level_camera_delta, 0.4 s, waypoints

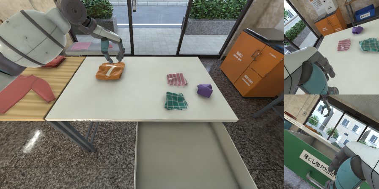R 238 628 -97, -12 82 56, -13 -57 81, 25, tips 21 36 153, 30 82 154, 6 82 154. L -147 312 540, 0 100 0, -83 0 -56, 27, tips 21 -34 153, 30 -82 154, 5 -82 154. Base. Head 0 48. Camera 1374, 0 74 67, 100 0 0

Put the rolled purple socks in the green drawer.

R535435506522454508501t500499500i500500500m500501500 L500500500500500500501t500500500i500500500m500500500 B500500500
